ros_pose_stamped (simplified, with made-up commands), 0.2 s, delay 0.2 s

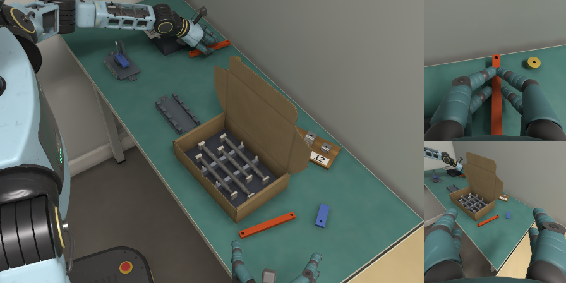R 424 -339 1086, 52 77 -38, 85 -52 10, 112, tips 19 -66 131, 19 66 131, -19 66 131, -19 -66 131. L 614 522 844, 73 11 -67, 10 -99 -6, 0, tips 18 8 131, 19 -5 131, -19 -12 131, -19 17 131. Base. Camera 232 -585 1777, 20 59 -78, 94 -33 -1
right_pose: {position: {x: 0.4241, y: -0.3390, z: 1.0863}, orientation: {x: -0.711, y: -0.427, z: -0.506, w: 0.237}}
right_gripper: {position: 0.1117}
right_thumb: {thumb_x: 0.0186, thumb_y: -0.0659, thumb_z: 0.1312}
right_index: {index_x: 0.0186, index_y: 0.0657, index_z: 0.1312}
right_middle: {middle_x: -0.0186, middle_y: 0.0657, middle_z: 0.1312}
right_ring: {ring_x: -0.0186, ring_y: -0.0657, ring_z: 0.1312}
left_pose: {position: {x: 0.6135, y: 0.5217, z: 0.8439}, orientation: {x: -0.913, y: -0.033, z: -0.404, w: 0.047}}
left_gripper: {position: 0.0000}
left_thumb: {thumb_x: 0.0185, thumb_y: 0.0077, thumb_z: 0.1310}
left_index: {index_x: 0.0186, index_y: -0.0053, index_z: 0.1311}
left_middle: {middle_x: -0.0186, middle_y: -0.0120, middle_z: 0.1311}
left_ring: {ring_x: -0.0186, ring_y: 0.0168, ring_z: 0.1308}
base: {forward: 0.0000, left: 0.0000, turn_left: 0.000}

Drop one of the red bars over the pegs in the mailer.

right_pose: {position: {x: 0.4240, y: -0.3393, z: 1.0862}, orientation: {x: -0.711, y: -0.427, z: -0.506, w: 0.236}}
left_pose: {position: {x: 0.6137, y: 0.5211, z: 0.8713}, orientation: {x: -0.913, y: -0.032, z: -0.404, w: 0.046}}
left_thumb: {thumb_x: 0.0185, thumb_y: 0.0044, thumb_z: 0.1302}
left_index: {index_x: 0.0186, index_y: 0.0005, index_z: 0.1292}
left_middle: {middle_x: -0.0186, middle_y: -0.0051, middle_z: 0.1291}
left_ring: {ring_x: -0.0186, ring_y: 0.0114, ring_z: 0.1297}
